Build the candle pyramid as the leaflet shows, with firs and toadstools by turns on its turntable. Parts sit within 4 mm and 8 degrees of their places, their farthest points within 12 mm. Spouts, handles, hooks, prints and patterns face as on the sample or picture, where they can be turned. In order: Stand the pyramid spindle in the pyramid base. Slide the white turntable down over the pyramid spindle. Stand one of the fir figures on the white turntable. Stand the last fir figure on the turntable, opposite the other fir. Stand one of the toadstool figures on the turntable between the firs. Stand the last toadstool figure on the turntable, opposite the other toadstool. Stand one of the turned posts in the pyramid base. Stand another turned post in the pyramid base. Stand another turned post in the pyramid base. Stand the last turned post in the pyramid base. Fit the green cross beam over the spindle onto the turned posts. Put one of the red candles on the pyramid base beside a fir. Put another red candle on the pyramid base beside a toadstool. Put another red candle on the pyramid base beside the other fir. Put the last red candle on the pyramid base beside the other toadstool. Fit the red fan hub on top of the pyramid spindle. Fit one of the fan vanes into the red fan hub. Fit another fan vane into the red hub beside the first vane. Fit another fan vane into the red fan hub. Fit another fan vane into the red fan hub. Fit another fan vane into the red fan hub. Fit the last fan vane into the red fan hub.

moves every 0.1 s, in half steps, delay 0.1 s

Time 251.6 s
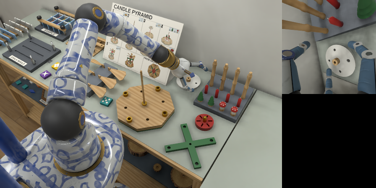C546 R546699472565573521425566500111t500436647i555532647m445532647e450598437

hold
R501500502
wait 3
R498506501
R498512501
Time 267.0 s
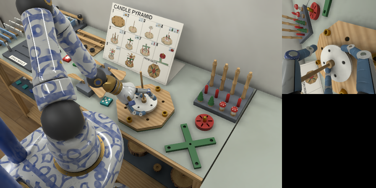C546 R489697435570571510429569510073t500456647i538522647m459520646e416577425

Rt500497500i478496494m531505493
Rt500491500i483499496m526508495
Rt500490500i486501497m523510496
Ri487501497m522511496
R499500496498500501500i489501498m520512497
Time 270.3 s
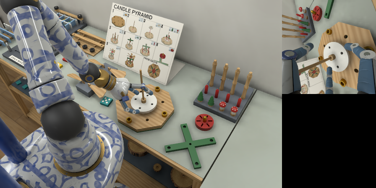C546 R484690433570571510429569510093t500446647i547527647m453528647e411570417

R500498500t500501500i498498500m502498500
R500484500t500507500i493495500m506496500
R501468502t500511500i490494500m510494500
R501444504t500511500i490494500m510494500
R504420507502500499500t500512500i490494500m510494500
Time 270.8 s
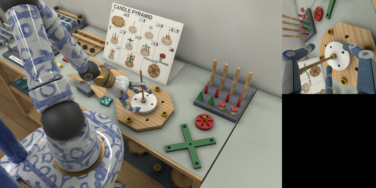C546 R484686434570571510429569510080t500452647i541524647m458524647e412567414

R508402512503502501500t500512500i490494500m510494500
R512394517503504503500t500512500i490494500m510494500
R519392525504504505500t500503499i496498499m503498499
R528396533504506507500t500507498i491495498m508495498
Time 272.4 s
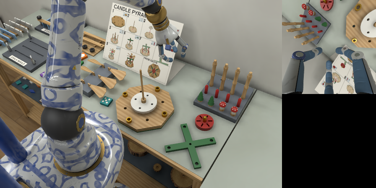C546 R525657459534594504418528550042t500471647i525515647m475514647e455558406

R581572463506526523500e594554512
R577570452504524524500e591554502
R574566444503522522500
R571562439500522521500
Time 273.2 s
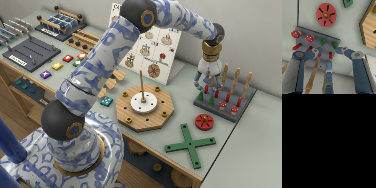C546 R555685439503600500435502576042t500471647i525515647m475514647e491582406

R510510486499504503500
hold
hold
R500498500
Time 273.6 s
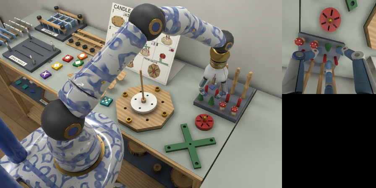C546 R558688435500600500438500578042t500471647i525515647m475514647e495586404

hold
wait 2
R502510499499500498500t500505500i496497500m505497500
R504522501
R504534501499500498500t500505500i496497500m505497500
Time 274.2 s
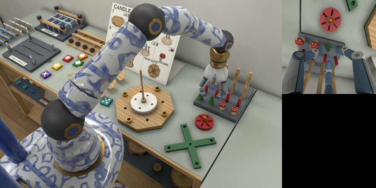C546 R558689435500600500438501578040t500472647i524514647m476514647e495586405

R502542499t500505500i496498500m505497500
R499536498t500505500i496498500m505497500
R500524500t500505500i496498500m505497500
R500512500t500505500i496498500m505497500
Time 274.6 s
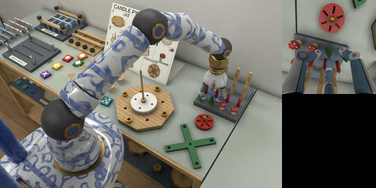C546 R559697435501600499438501578027t500479647i519511647m482510647e497590406

Rt500505500i496498500m505497500
Rt500505500i496497500m505497500
Rt500505500i496497500m505497500
Rt500505500i495497500m505497500
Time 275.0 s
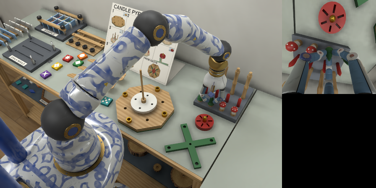C546 R559698435501600499438501578016t500484647i515509647m487507647e498591406

Rt500503499i497498499m504498498
Rt500507496i491495495m510494494
Rt500512493i485492490m516491489
Rt500513492i483491489m518490488
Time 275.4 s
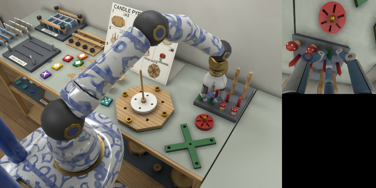C546 R559698435501600499438501578012t500487647i513507647m489506648e498591406

Rt500509495i489494493m512493492
R500498500t500508496i489494494m512493493
R500488500
R500474500500502500500
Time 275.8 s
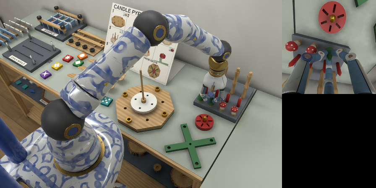C546 R559698435501600499438501578010t500487646i513507646m490506647e498591406

R499456503500506500500
R494442508498512501500
R486428521497520499500
R476420537499526498500e457464518
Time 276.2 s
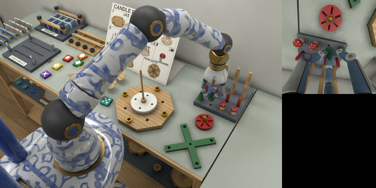C546 R559691435501600499440501580010t500487646i513507646m490506647e495587405

R463422554499530498500t500510495i487493493m514492492
R454430565497530499500t500511495i486492492m515491491
R444438568497530499500t500512494i484491491m517491490
R437446567499530498500
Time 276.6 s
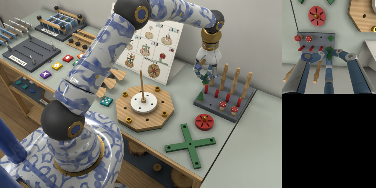C546 R551673447503600498460503592010t500487646i513507646m490506647e485579410

R428452563499530498500
R422458559499530498500
R415462551499530498500
R407464538499530498500
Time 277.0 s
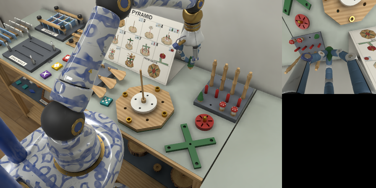C546 R536662461504600497482504598010t500488646i513507646m490506647e473574415

R400468522499530498500
R397474508499530498500
R396484492499530498500e425458482
R398494476499530498500e426458473
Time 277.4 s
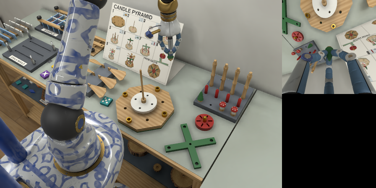C546 R515656466506600496505504600010t500488646i513507646m490506647e458566414

R400506465499530498500e436460466
R408520456499530498500e445466465
R419538451499530498500
R427556450499530498500
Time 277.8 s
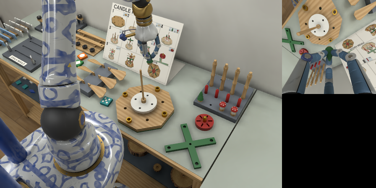C546 R493657459507600495528502596010t500488646i513507646m490506647e443557407

R442572456501530497500
R455584464501530497500
R471586476499526498500
R485578486499522498500
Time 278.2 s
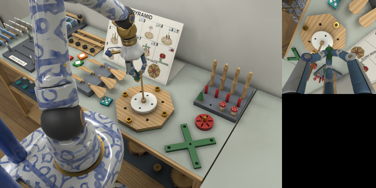C546 R480672450508600495549501587010t500488646i513507646m490506647e437556407

R494558494501516497500
R497536497502510499500
R499516498500506500500
Rt500508496i489494494m511493493
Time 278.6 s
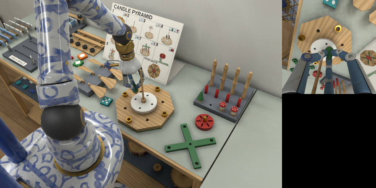C546 R478686448509599494560500580010t500488646i513507646m490506647e436562414

hold
hold
Rm512493493
R500500500
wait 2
R497506490502500499500
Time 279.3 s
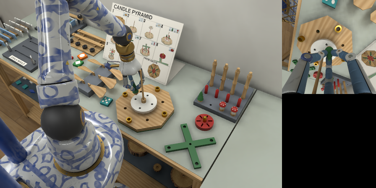C546 R478686448509599493560500580010t500487646i513507646m490506647e436562414

R494512481504500501500
R493516483
R496518493
R499520498
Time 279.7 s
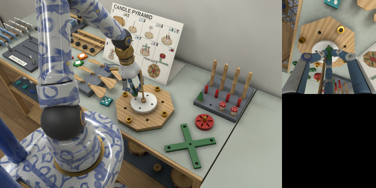C546 R477689445508600495560499580010t500487646i513507646m490506647e437562414

R501520502
R502518508
R506516511
R505510509t500510495i487493493m513492492
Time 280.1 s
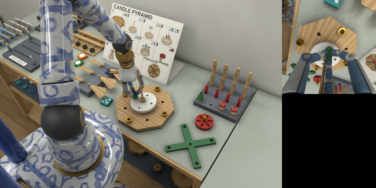C546 R477693446508600495560499580010t500487646i513507646m490506647e438564416

Rt500511495i486492492m515491491
R500500500t500512494i484491491m517491490
R500498500m517491489
hold
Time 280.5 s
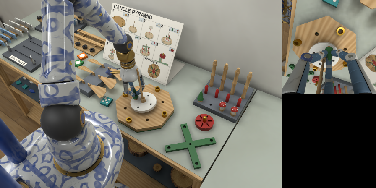C546 R477694447508600495560499580010t500487646i512507646m490505647e439565417

Rt500508496i489494494m512494493
hold
R500498500
hold
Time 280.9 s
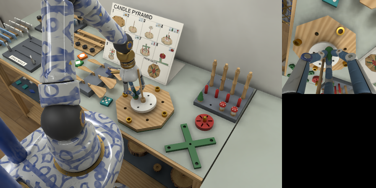C546 R477694447508600495560499580010t500487646i512507646m489505647e439565417

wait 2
Rt500504498i494497497m506497497
Rt500501500i499500500m501500500
Rt500499500i501500500m499500500
Rt500498500i501501500m499501500
Rt500498499i502501499m498501499
Rt500497500i502501500m498501500
Rt500492500i507504500m491506500
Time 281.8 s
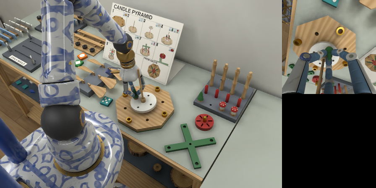C546 R477693447508600495560499580015t500485646i514508646m488507647e439565417

Rt500487500i511506500m488508500
Ri509505500
Rt500494500i505503500
hold
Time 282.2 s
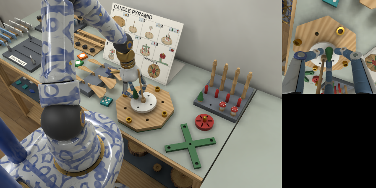C546 R477693447508600495560499580034t500475646i522512646m479512647e439565417

hold
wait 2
R500494500
R498484501
R496468501e482486485
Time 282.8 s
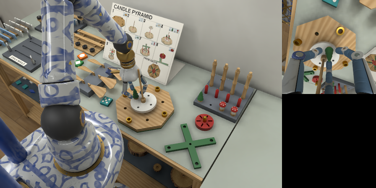C546 R477693447508600495560499580042t500471646i525514646m475515647e439565417

R497454503
R501450508500498500500
R511450515500496500500
R526456529501494502500
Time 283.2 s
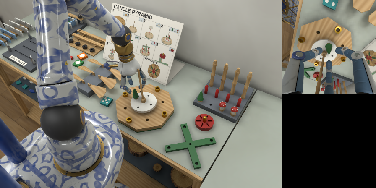C546 R477684448508600496560499580042t500471646i525514646m475515647e436561412

R545464547501494502500
R562480560501494502500
R573494564501492504500
R583506561501492504500
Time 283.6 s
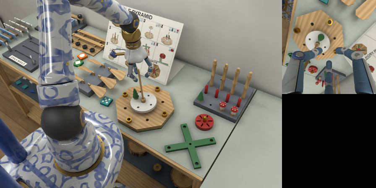C546 R486676457507600496556499583042t500471646i525514646m475515647e440562414

R589512553503492503500
R593518539503492503500
R598522523503492501500
R601522505503490501500e566548514
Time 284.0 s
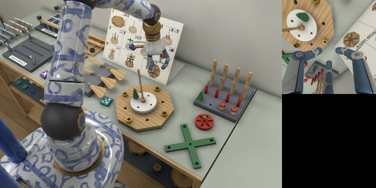C546 R505678468504600497551501586042t500471646i525514646m475515647e454573422

R601522486503490503500e566540504
R596520467503492503500
R589518450504492501500
R581518438503492501500
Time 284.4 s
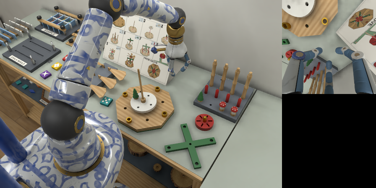C546 R526683466502600498545501589042t500471646i525514646m475515647e469582423

R576516429503492501500
R566514430503492501500
R554510432501494502500
R539508445501494502500
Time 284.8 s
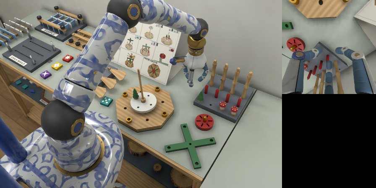C546 R541686453501600499540500592042t500471646i525514646m475515647e481584417

R526506462
R514502479
R506500492
hold
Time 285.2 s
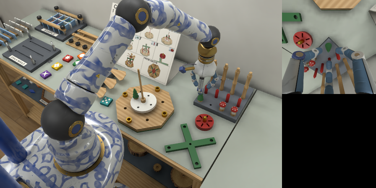C546 R549688443500600500537500593042t500471646i525514646m475515647e486584413

hold
hold
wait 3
R500510500500498500500t500504500i496498500m504497500
R498524501499498498500
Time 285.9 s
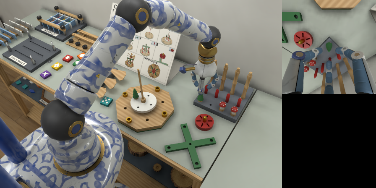C546 R549688443500600500537500593042t500471646i525514646m475515647e486584413

R497536499t500504500i496498500m504497500
R497540499t500504500i496498500m505497500
R500534500t500504500i496498500m505498500
R500524500t500504500i496498500m505497500
